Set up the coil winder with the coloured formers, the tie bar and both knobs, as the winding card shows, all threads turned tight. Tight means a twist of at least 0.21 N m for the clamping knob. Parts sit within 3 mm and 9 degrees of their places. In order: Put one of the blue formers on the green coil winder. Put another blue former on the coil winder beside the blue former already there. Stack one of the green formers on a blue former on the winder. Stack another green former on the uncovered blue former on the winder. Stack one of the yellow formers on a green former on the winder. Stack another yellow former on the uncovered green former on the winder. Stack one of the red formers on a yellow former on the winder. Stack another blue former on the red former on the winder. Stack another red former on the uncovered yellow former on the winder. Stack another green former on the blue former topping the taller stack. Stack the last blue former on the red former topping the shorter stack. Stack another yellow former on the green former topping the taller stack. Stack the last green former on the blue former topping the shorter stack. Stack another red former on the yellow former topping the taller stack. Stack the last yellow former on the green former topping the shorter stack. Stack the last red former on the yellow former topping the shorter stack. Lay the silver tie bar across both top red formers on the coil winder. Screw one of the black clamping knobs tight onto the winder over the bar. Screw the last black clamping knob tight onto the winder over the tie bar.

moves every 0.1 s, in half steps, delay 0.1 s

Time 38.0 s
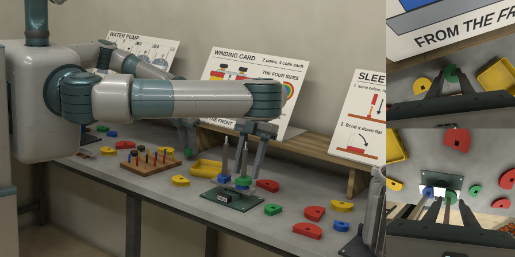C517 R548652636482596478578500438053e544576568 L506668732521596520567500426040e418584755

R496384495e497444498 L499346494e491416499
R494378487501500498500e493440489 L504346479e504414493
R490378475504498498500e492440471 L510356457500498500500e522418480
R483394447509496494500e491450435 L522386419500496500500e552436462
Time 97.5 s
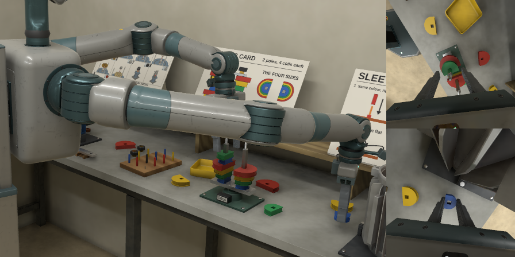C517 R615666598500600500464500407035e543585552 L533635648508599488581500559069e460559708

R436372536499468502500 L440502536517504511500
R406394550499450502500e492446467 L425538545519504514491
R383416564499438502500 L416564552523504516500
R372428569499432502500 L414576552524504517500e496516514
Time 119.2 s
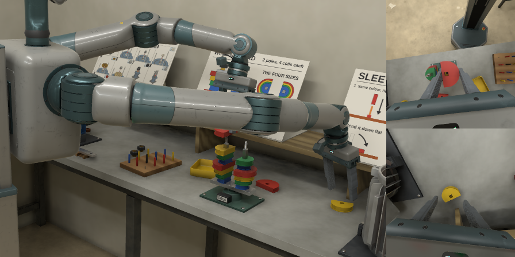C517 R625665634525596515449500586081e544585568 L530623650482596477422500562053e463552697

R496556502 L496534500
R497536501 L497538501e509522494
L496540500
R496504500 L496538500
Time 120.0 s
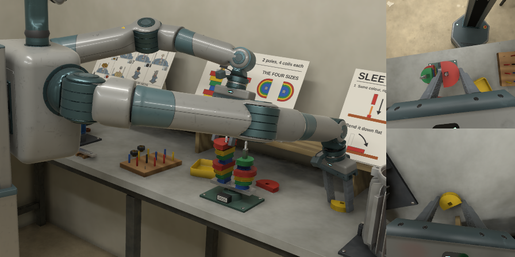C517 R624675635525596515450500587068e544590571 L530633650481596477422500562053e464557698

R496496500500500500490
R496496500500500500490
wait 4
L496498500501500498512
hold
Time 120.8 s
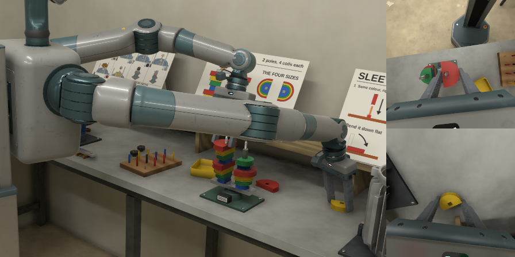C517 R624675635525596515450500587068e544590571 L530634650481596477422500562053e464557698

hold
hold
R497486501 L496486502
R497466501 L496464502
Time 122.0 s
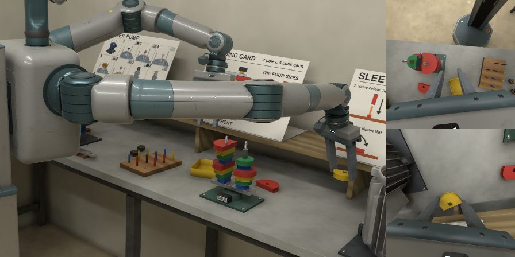C517 R623646635525596516448500585068e544576566 L516625670491597479408500539043e449542718

R401412500500456500500 L402554625510448499500
R380432501500446500500 L402554625510448499500e401484587
R367446502499440502500 L401556627512448500500e404484575
R360456503499438502500 L402556628512448500500e407486567
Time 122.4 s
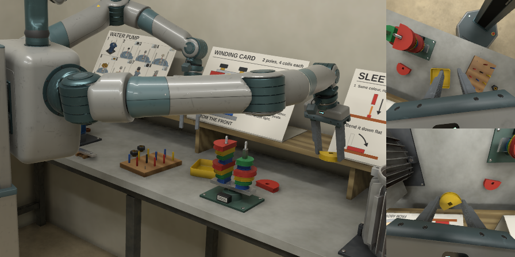C517 R609633635522595521430501571068e543568554 L502634689498598482401500512043e432539735

R359458504499436502500 L402556628512448500500e404508572
R357460503501436503500 L402554628511448502500e400536582
R357460503501434503500 L402556628511446502500e397554582
R357460503501434503500 L402556628511446505500e398562578
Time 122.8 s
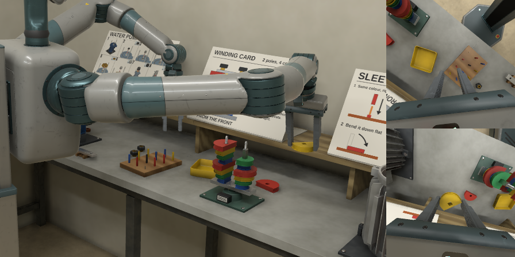C517 R587627635514595526410501544068e541566542 L487643708502599488401500484043e417538746

R359462504499436502500 L402556628511448505500e396562570
R364464503499438502500 L402556628511448505500e398566562
R373470504499442502500 L405554623511450505500e397570556
R383476503499446502500 L410554616510452506500e409562545
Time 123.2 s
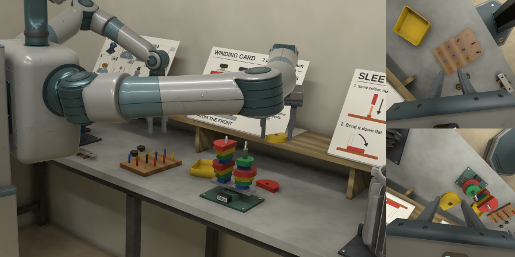C517 R567621636504596529401501512068e539564535 L472651728503600494410500457043e400547758

R397488502499452502500 L424550601509458505500e421564536
R414498503501460503500 L438550581507466504500e438560528
R433510501501470503500 L453546560505474503500
R453516499502480501500 L469540539
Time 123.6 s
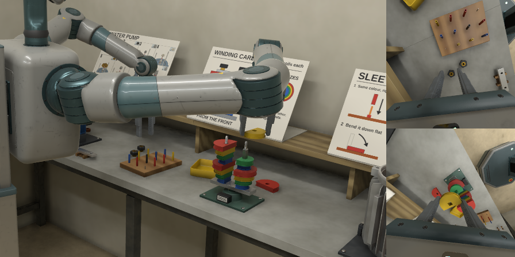C517 R551619636497596529401500487068e538563533 L461660744501600498422500438043e386557765

R472516499500488500500 L481530523503490502500
hold
R493504500
hold
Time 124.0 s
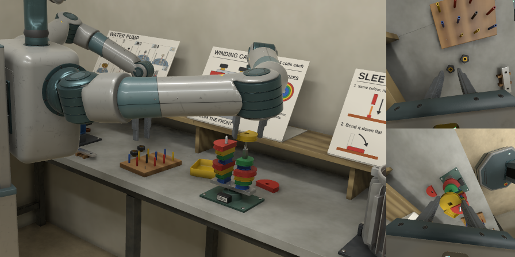C517 R547622636494596529402500480068e538565533 L458664748500600500425500433043e382562766

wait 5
R498498499
R499500497 L501498498
L502498497
hold
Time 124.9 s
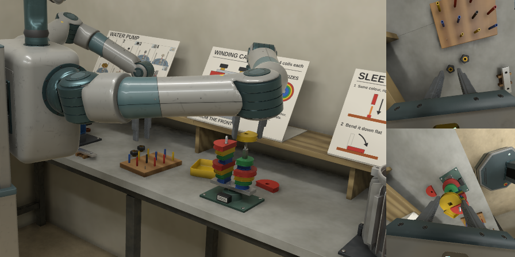C517 R547622637494596529402500480068e538565533 L458664748500600500425500433043e382562766

hold
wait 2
R500506500
R500514500
R500524500
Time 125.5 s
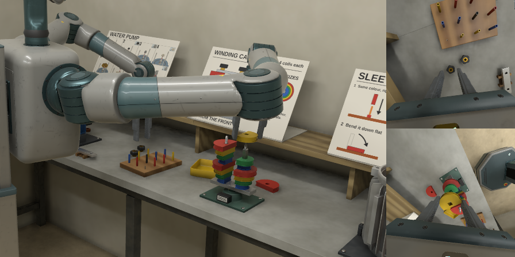C517 R547622636494596529402500480068e538565533 L458664747500600500425500433043e383562766

R498532499
R498538499
R498542499
R498550499
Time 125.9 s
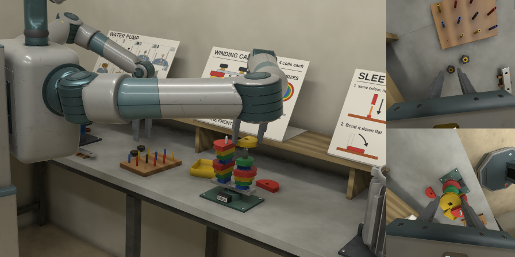C517 R547627636494596529402500480068e538567533 L458664748500600500425500433043e383562766

R497556498
R498552499
R498538499
R498520499
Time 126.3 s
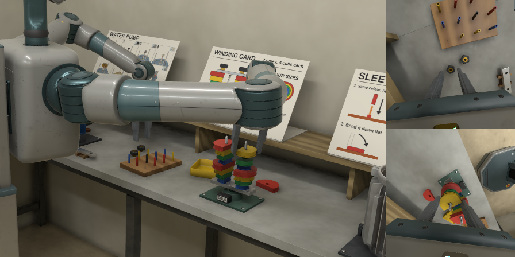C517 R547635637494596529402500480067e539571533 L458664747500600500425500433043e383562766

hold
hold
hold
R498500499500500500513
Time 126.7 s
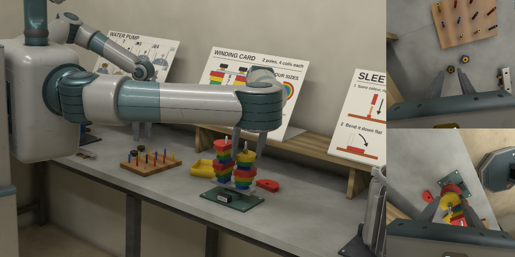C517 R547638637494596529402500480067e539572533 L458664748500600500425500433043e383562766

hold
hold
R498498499
R498494499
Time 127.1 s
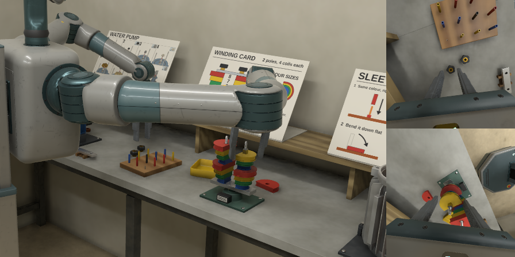C517 R547638636494596529402500480080e539572533 L458664748500600500425500433043e383562766

R498474499 L498494499
R498448499e500476504 L498492499500498500500
R499412502500502500500e498456511 L498496499
R505388508498510499500 L496502500
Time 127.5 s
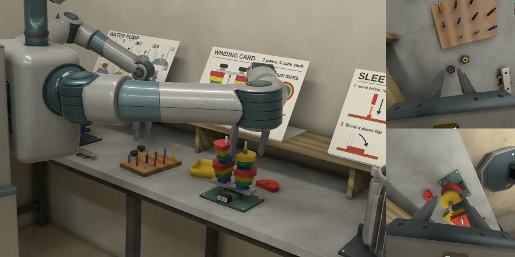C517 R547634636494596529402500480080e539571533 L459664747500600500426500433043e383561766

R522402533491534499500
R545436561482560498512 L497502501
R561484585476582501500
R569524594473592502500
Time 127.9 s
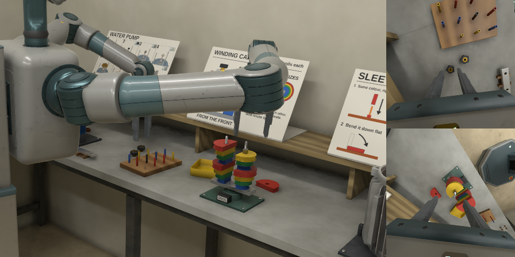C517 R551621642499597524400499499092e539563538 L458664747500600500426500433043e383562766

R566564590475590506500
R558600581478582505500
R551626569482572506500e509544637
R545644561484564507500e504560627
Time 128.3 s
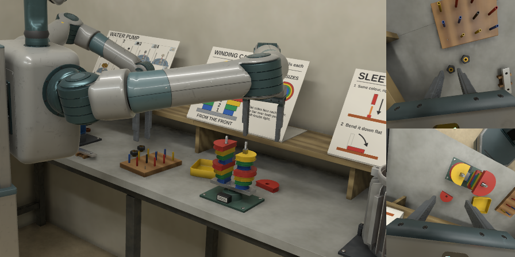C517 R561630656504599510410499544092e542560562 L458665748500600500426500433043e383562766

R541644551487554506500
R535638545490548505500
R528620534493536503500
R519602523496526502500
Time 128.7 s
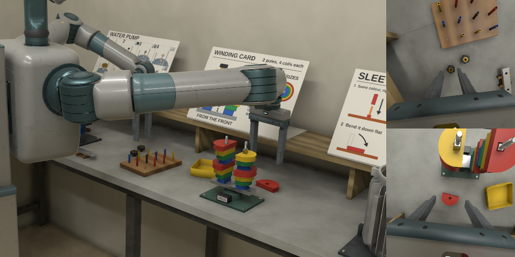C517 R568652664501600501427500569092e543569581 L458665748500600500426500433043e383562766

R510578514499516502500
R504556505
R502532501
R500516500
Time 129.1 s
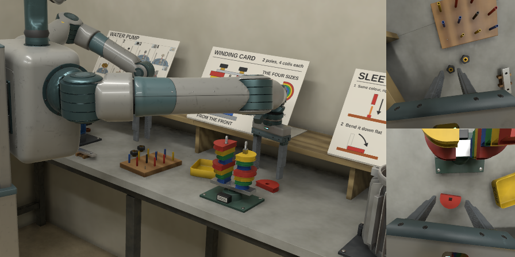C517 R570664667500600500434500575092e542578588 L458664748500600500426500433043e383562766

hold
hold
hold
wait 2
R499524497
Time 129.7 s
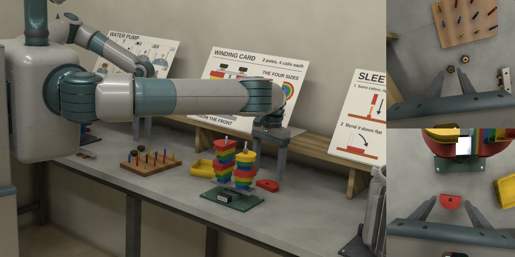C517 R570666667500600500434500575092e542579588 L458664748500600500426500433043e383562766

R501548498
R499562497
R500556500
R498538499
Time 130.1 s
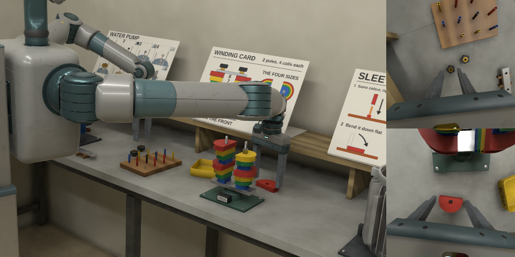C517 R570672667500600500434500575092e542582589 L458665748500600500426500433043e383562766

R498518499501500498460
R498506499500500500460
R497500498500500500460
R499498497500500500490
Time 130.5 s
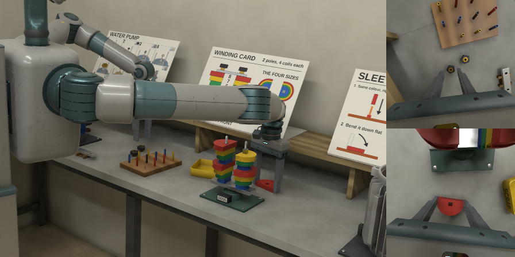C517 R570676667500600500434500575079e541585590 L458664748500600500426500433043e383562766

R499498497500500500490
R499498497500500500490
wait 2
R498474499
R498448496500502500500
R493408493500510500500
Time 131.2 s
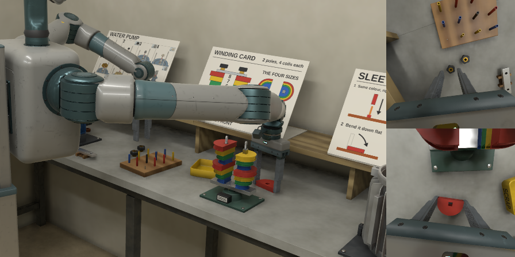C517 R570675667500600500434500575079e541585590 L458665748500600500426500433043e383562766

R486378484500518500500
R476354474500536500500e504414463
R468344461500550500500
R461340452500562500500
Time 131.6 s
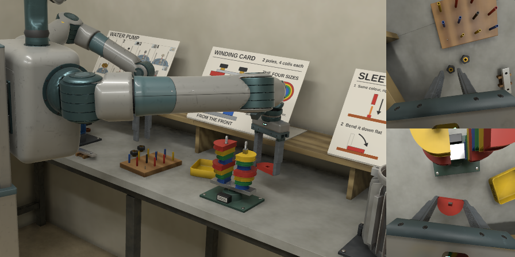C517 R568657665501600500443500582079e542576585 L458665748500600500426500433043e383562766

R455340447499568502500
R451344442499574502500
R447352437499582502500
R443374429499592502500
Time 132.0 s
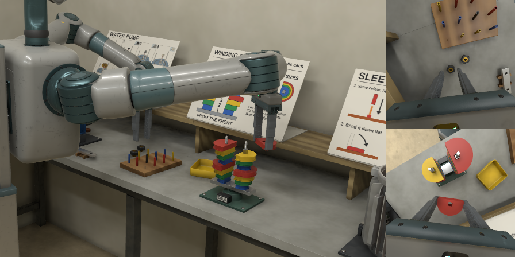C517 R562633657501600500476500597079e542561575 L458664748500600500426500433043e383562766

R439400424499600502500e486438428
R437436423499602502500e485450425
R438468426499598502500
R446500436499584502500
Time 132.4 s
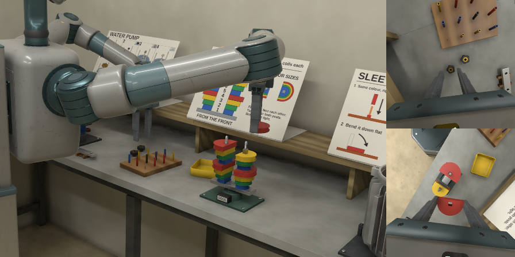C517 R553618646501600500527499596079e540550563 L458664748500600500426500433043e383562766

R456522449499568502500
R470534465499546502500
R482534480499528502500
R490524489
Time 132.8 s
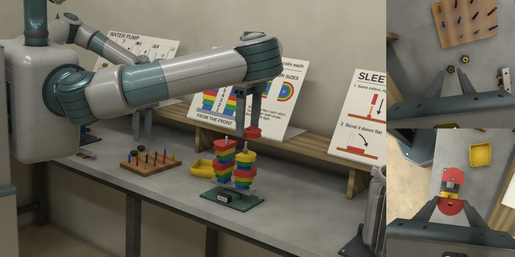C517 R547621639500600500559500581079e539549554 L458664748500600500426500433043e383562766

hold
hold
R498500499
hold
hold
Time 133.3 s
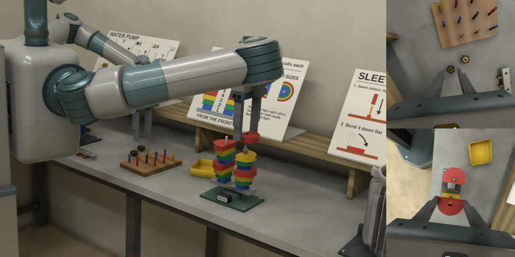C517 R546623638500600500562500579079e539550553 L458664748500600500426500433043e383562766

hold
R498506499
R498514499
R498524499
R498532499
R498538499
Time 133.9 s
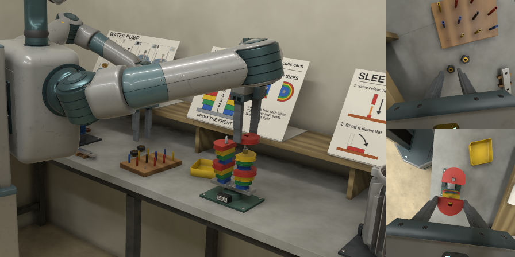C517 R546625638500600499562500579079e540551553 L458664748500600500426500433043e383562766

R498542499
R498542499
R498538499
R498526499
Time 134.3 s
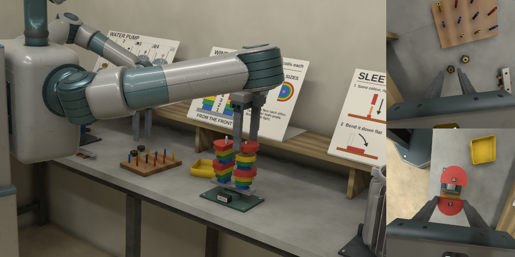C517 R546631638500600499562501579079e540554554 L458664748500600500426500433043e383562766

R498514499501500498500
hold
hold
hold
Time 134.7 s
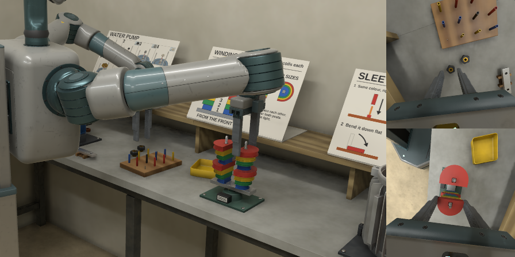C517 R546635638500600500562500579079e541556554 L458664748500600500426500433043e383562766

R498498499500500500512
hold
hold
hold
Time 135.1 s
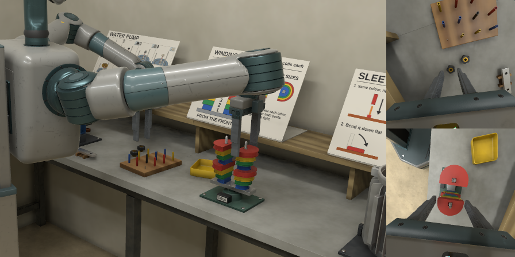C517 R546635638500600500562500579091e541556554 L458664748500600500426500433043e383562766

R498494499
R498476499500498500500
R492454502500496500500e495474509
R469442516499482497500
R441442534498464496460
